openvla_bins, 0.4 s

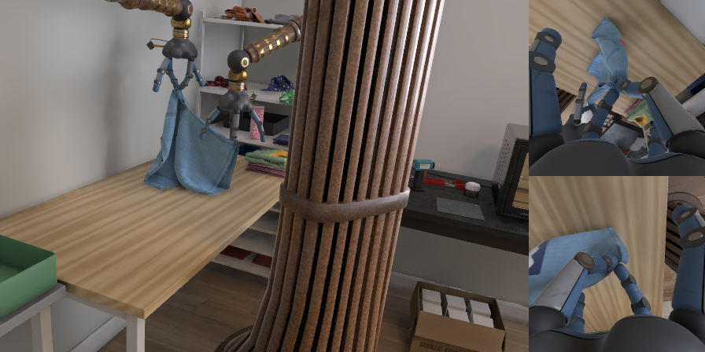R -118 -146 1741, -9 94 32, 16 33 -93, 0, tips 0 -12 178, 115 0 177, 0 6 174, -116 0 177. L -327 -344 1764, -9 94 31, -81 -25 52, 0, tips 0 11 177, 116 0 177, 0 -7 174, -128 0 172. Base. Camera 1427, 9 -94 -32

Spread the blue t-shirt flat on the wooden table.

128 112 99 128 128 128 0 128 128 128 128 128 128 128 128 128 128 128 128 121 122 102 129 118 125 0 128 128 128 128 128 128 128 128 128 128 128 128 128 128 128
